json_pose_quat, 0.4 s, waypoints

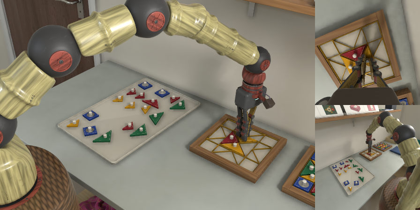R 783 -148 50, 0 -1 -100, 100 -8 0, 10. Base. Camera -62 -757 832, 51 66 -56, 80 -61 1
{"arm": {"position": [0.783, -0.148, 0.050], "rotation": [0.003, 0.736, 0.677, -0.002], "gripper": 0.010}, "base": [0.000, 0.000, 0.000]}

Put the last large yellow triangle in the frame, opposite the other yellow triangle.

{"arm": {"position": [0.783, -0.148, 0.048], "rotation": [0.002, 0.737, 0.676, -0.001], "gripper": 0.024}}
